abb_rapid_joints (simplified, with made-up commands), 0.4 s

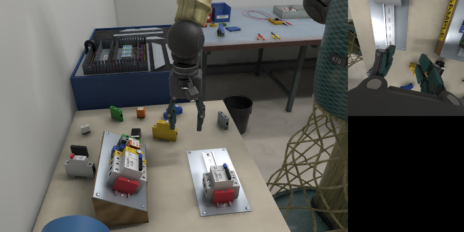R joints 140 -1 23 112 -26 -33 -25, 652 -19 123, -1 0 -100, 92 -40 -1, 61. Torso joints 666. Base. Camera 858 577 553, -23 -80 -55, -96 29 -2
MoveAbsJ [140.0,-0.8,23.5,112.3,-26.3,-33.2,-25.0], v10, fine, tool0;
g_MoveTo 61.0;
Set_torso [666.0];
Set_base [0.0,0.0,0.0];

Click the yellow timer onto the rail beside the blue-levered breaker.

MoveAbsJ [139.9,4.8,15.6,112.0,-26.4,-32.7,-25.2], v300, fine, tool0;
Set_base [0.1,0.0,0.0];
